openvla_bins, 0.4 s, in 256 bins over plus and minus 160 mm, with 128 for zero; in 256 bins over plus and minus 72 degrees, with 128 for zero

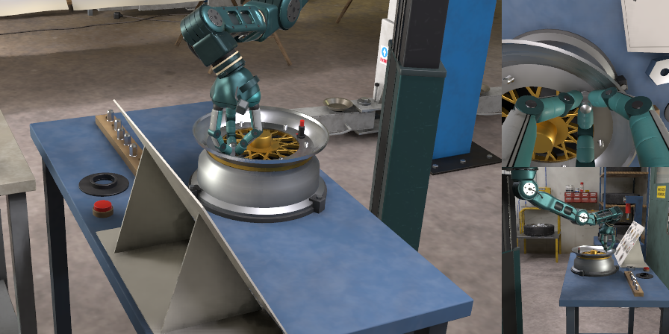R -35 -40 1637, -5 90 44, -93 -20 30, 8, tips 0 -12 151, 11 6 151, -11 6 151. Base. Camera 813, 4 -90 -44

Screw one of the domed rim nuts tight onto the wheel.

130 128 129 128 128 128 27 128 130 126 125 126 124 131 127 124 128 128 128
